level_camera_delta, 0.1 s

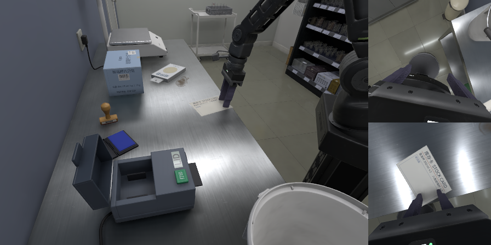R 172 454 750, -14 99 -2, -16 0 99, 45. L 532 195 231, 0 100 0, -91 0 41, 110. Camera 468, 1 60 80, 100 -1 0

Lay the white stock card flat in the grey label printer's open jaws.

R507505500500500499499 L500500500500500500500
